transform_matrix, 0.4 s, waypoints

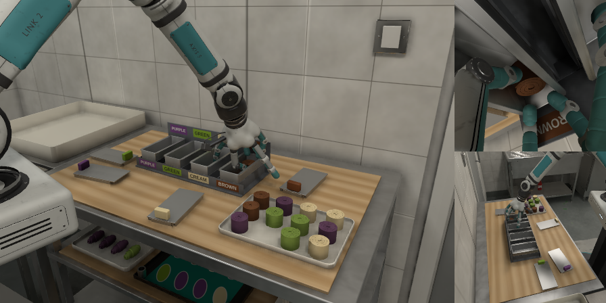R 697 0 61, 45 10 -89, 87 18 46, 42, tips 0 -28 146, 94 -31 142, 18 23 147, -18 23 147, -99 -32 140. Base. Camera -31 -641 492, 65 65 -39, 70 -71 -2
matrix: -0.208 0.870 0.446 0.697 0.978 0.184 0.097 0.000 0.002 0.457 -0.890 0.061; gripper: 0.042; thumb: 0.000 -0.028 0.146; index: 0.094 -0.031 0.142; middle: 0.018 0.023 0.147; ring: -0.018 0.023 0.147; little: -0.099 -0.032 0.140
base: 0.000 0.000 0.000

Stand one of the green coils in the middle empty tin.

matrix: -0.208 0.870 0.446 0.686 0.978 0.184 0.097 -0.001 0.002 0.457 -0.890 0.091; thumb: 0.000 -0.029 0.146; index: 0.103 -0.034 0.137; middle: 0.018 0.024 0.147; ring: -0.017 0.023 0.146; little: -0.106 -0.035 0.135
